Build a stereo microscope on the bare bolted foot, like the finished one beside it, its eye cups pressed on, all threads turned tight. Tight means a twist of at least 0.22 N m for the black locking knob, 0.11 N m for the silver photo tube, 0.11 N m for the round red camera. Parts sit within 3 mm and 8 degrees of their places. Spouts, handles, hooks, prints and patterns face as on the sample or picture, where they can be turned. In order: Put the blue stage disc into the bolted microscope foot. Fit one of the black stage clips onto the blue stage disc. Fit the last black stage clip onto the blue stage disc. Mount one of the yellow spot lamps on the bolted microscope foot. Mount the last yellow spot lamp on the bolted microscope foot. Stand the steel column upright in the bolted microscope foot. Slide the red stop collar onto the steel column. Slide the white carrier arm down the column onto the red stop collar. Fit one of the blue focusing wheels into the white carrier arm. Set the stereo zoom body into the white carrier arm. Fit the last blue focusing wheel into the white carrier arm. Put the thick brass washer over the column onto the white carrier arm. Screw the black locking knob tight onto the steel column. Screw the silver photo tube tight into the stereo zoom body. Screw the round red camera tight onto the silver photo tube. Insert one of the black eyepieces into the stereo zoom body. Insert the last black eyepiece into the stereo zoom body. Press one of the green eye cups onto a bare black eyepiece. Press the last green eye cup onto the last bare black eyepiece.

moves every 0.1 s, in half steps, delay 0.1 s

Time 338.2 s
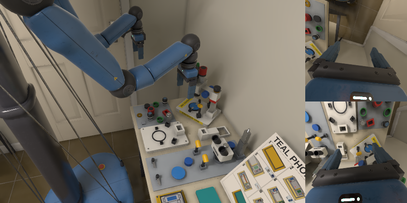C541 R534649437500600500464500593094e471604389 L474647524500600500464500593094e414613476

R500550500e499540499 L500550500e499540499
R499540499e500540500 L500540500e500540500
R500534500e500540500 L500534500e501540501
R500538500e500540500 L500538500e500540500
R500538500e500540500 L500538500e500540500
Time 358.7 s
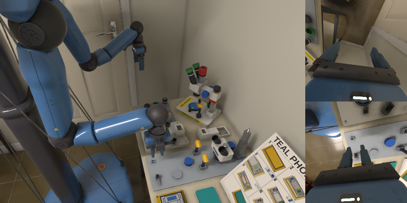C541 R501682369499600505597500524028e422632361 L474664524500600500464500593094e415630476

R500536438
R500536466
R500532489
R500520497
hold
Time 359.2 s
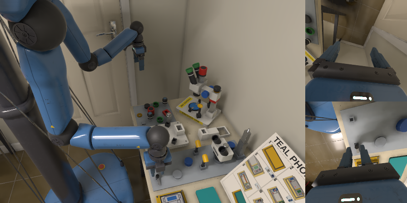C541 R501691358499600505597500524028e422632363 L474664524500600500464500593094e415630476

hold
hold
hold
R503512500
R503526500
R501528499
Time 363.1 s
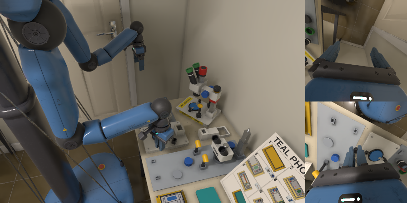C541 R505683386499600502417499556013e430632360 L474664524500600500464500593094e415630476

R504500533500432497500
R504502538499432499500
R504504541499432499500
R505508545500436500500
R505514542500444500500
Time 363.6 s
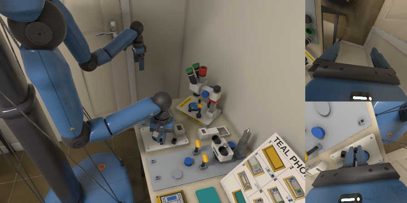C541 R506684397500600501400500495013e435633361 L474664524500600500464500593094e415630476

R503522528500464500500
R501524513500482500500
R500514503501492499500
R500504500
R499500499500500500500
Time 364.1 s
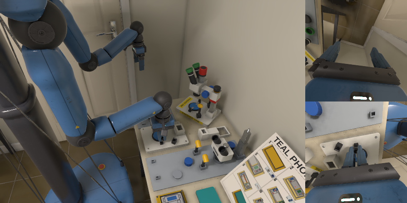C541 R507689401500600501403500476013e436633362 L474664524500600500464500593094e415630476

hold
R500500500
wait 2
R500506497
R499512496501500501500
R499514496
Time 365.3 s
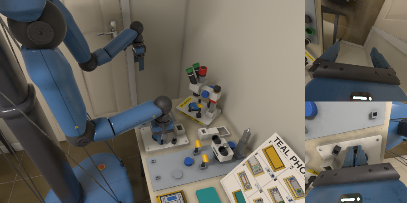C541 R506693400499600501403500476013e436633362 L474664524500600500464500593094e414630476

R500506500500500500510
hold
hold
hold
hold
R499498499
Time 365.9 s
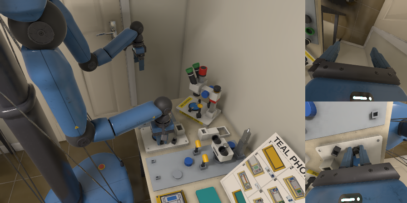C541 R507694400499600501403500476023e436633362 L474664524500600500464500593094e414630476

hold
hold
hold
R500480500
R504458499
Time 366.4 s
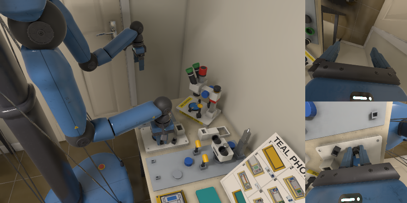C541 R506694400499600501403500476023e436633362 L474664524500600500464500593094e415630476

R517442494
R534436489500500500512
R557440483
R576450478
R588460475
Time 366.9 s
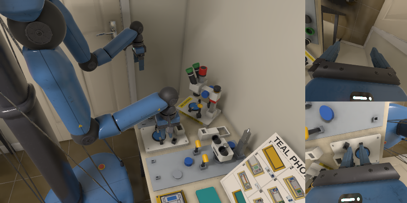C541 R516678397500600502403500476033e446632366 L474664524500600500464500593094e414630476

R591466475499500499500
R588472475
R584478476
R569490479497500500500
R554502483
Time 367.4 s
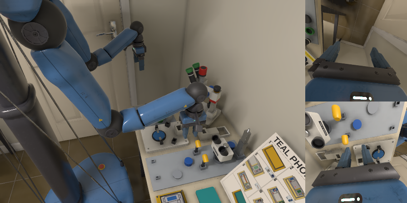C541 R540670390500600501403500476035e466627370 L474664524500600500464500593094e415630476

R531516492
R511522497
R500516500
hold
hold
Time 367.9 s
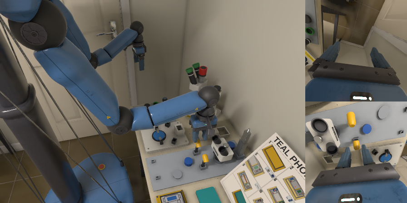C541 R546674388499600500403499476035e469626370 L474664524500600500464500593094e415630476

hold
hold
R499522499
R497542497501500499500
R497544497
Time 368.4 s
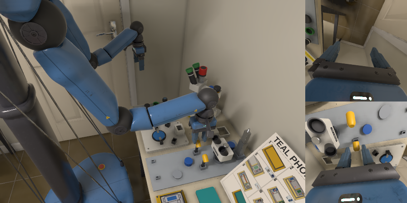C541 R545679388500600500403500476035e468626369 L474664524500600500464500593094e415630476

R499536499
R500520500
R500506500
hold
R500498500500500500466
hold
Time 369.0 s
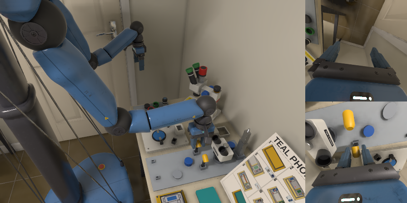C541 R545684388500600500403500476035e467626369 L474664524500600500464500593094e415630476

hold
R500500500
hold
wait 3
R500480500
R499460501
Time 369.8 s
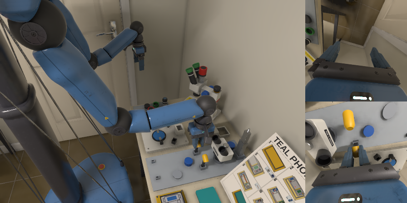C541 R545683388500600500403500476020e467626369 L474664524500600500464500593094e415630476

R494446506500504500500
R487442516500510500500
R472448537500520500500
R456460558500530500500
R446472570500540500500
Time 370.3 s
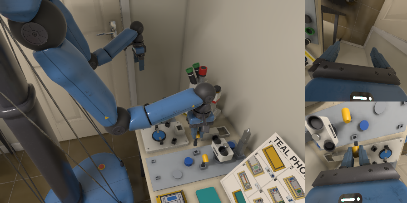C541 R541669394501600500401501487020e465627371 L474664524500600500464500593094e415630476

R442484575501550501500
R442492578501556501500
R439498578501556501500
R440502576501550501500
R445508575501542501500
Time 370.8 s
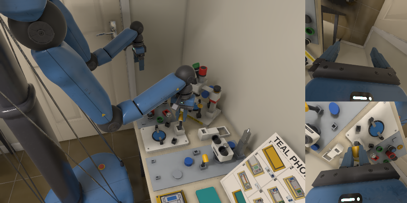C541 R525666415501600500406501535020e458629376 L474664524500600500464500593094e415630476

R452514565501532501500
R460520551501520501500
R476526530500512500500
R491526511
R499516501
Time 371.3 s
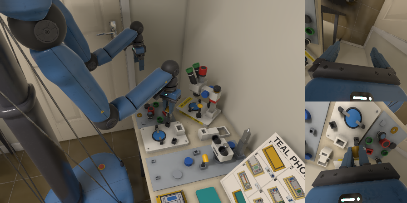C541 R514672429501600500417501555020e454629378 L474664524500600500464500593094e415630476

hold
hold
hold
hold
R501504499501500501500
R501508496
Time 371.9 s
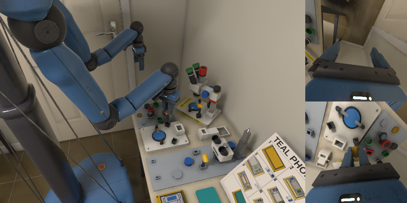C541 R514673429500600500417500555020e454629378 L474664524500600500464500593094e415630476

R500510497
R500512500
R500512500
R500510500
hold
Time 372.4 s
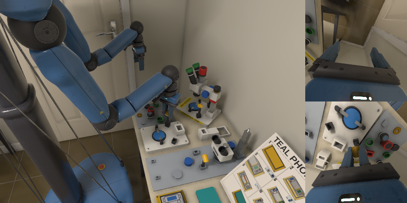C541 R515676428500600500417500555020e454629377 L474664524500600500464500593094e415630476

R500504500
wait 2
R500510500
R500518500
R500520500
R500518500
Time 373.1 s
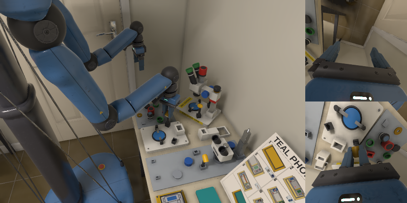C541 R514678428500600500417500555020e454629377 L474664524500600500464500593094e414630476

R500516500
R500518500
R500518500
R500520500
R500526500
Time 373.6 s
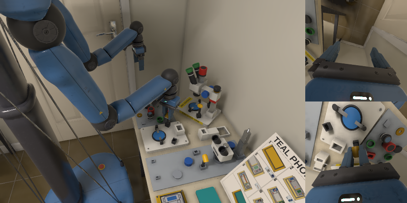C541 R514680428500600501417500555020e454629377 L474664524500600500464500593094e415630476

R500530500
R500532500
hold
hold
R500522500
R500514500
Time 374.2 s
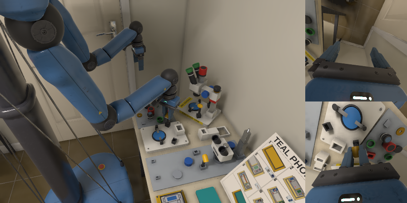C541 R515680428501600501417500555020e454629377 L473664524500600500464500593094e414630476

R500506500
R500498500
R500496500
hold
hold
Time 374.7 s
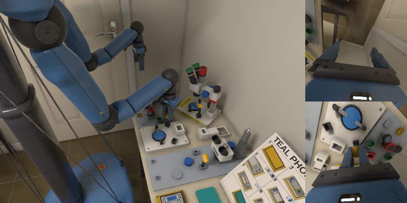C541 R515680428500600500417500555020e454630377 L474664524500600500464500593094e415630477

R500496500501502499510
hold
R500496500500500500500
hold
hold
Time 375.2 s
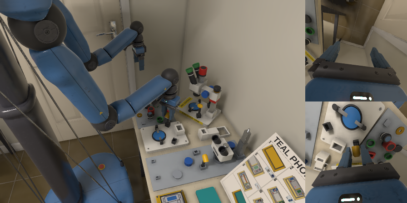C541 R515679428500600501417500556030e454629377 L474664524500600500464500593094e415630477

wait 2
R500480500
R500458500
R501444499501498499500
R506438492503494497505
R519438470503490494500
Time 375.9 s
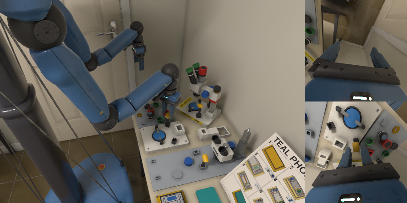C541 R515670428501600502416500554030e454629377 L474664524500600500464500593094e415630476

R531444449504484493500
R543458432503478492500
R550474420500472492500
R553486414497466492500
R553492414496462493500
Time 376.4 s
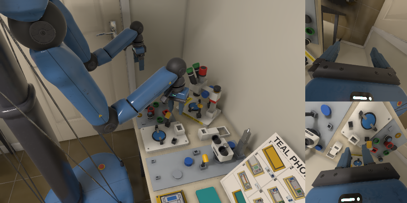C541 R526658411507600505407505536035e456630372 L474664524500600500464500593094e415630476

R553498414494458494500
R553502414492456497500
R551508413492458500500
R551512413492462503500
R548522415493468504500
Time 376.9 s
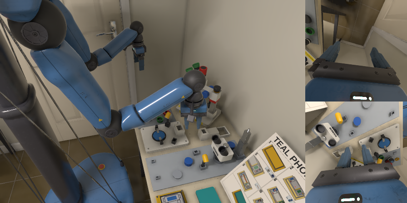C541 R539658389509600503400509501035e461629368 L474664524500600500464500593094e415630476

R546534421496474507500
R536548439496478510500
R523554458496484507500
R510550479497492503500
R503536494499496501500
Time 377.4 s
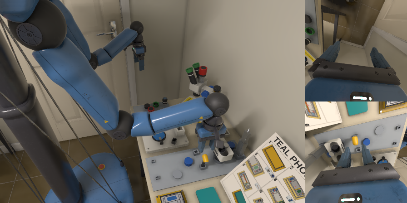C541 R550670370500600500403501476035e471625364 L474664524500600500464500593094e415630476

R500518500
hold
R499500501
hold
R500500500
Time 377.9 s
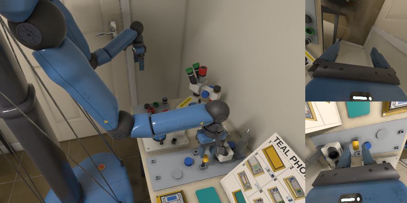C541 R550674370500600500403500475035e470626364 L474664524500600500464500593094e415630476

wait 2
R500522500500502500500
R503542500
R503544500500502500500
R501536499
R500520500
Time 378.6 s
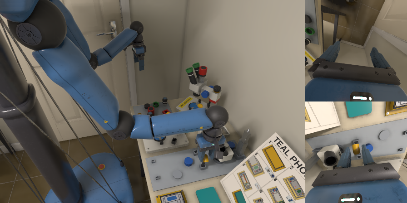C541 R550682370500600500403500476035e470626364 L474664524500600500464500593094e415630476

R499506501
hold
R499500499500500500465
hold
hold
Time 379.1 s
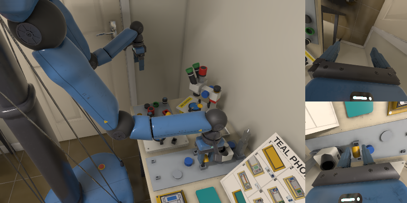C541 R550684370500600500403500477035e470626364 L474664524500600500464500593094e415630476

R500498500
hold
hold
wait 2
R500478500
R499454501500504500500
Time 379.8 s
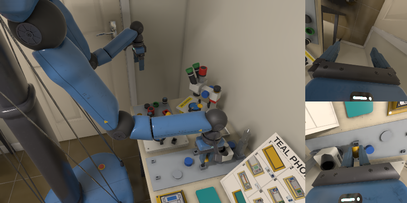C541 R550684370500600500403500477020e470626364 L474664524500600500464500593094e415630476

R490442510500520500500
R482442521500538500500
R472456531501554501500
R466472537501564501500
R469484537500568500500
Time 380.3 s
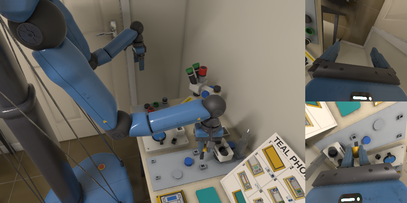C541 R546670374500600500400500504020e468626365 L474664524500600500464500593094e415630476

R472490534500570500500
R473494530501570501500
R476496527501570501500
R476498527500570500500
R476498527500570500500
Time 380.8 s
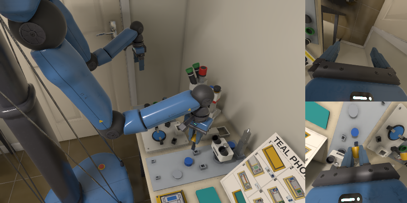C541 R538668384500600500428500569020e461629367 L474664524500600500464500593094e415630476

R476498527500570500500
R476498527501570501500
R476498527501570501500
R473500530500570500500
R469502534500570500500
